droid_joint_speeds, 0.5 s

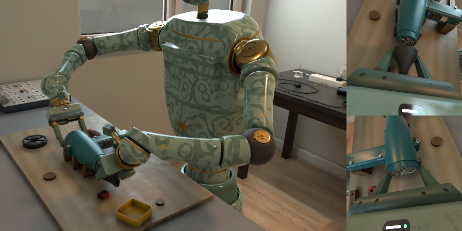R joints 85 46 -95 90 -74 55 -80, 524 -118 63, 0 70 -71, 100 0 0, 74. L joints 58 42 -55 90 119 -79 -36, 522 126 59, 0 -70 -71, -100 0 0, 59. Torso joints 277. Base. Camera 926 902 586, -58 -72 -37, -79 61 4

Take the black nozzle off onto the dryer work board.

[0.12, 0.12, -0.03, 0.13, -0.07, 0.09, 0.07, 0.17, 0.37, 0.08, -0.30, 0.44, -0.42, -0.49, 0.29, 0.55, 0.000, 0.000, 0.000, 0.000]
